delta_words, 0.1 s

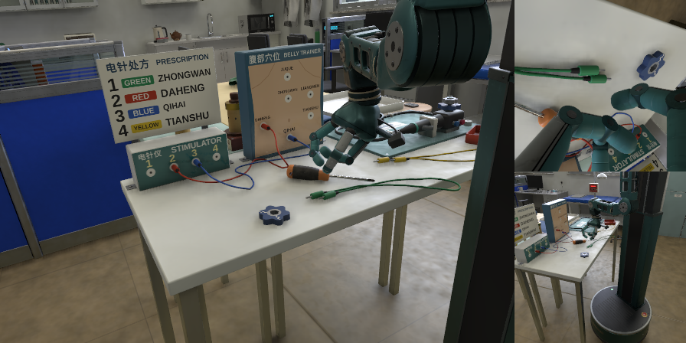R 117 295 675, -53 84 -11, -82 -55 -18, 31, tips 0 27 109, 19 11 137, -19 11 136. Base. Camera 348, -3 39 92, 100 7 0

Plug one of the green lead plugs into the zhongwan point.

R open 1t500502497i500500500m500500500
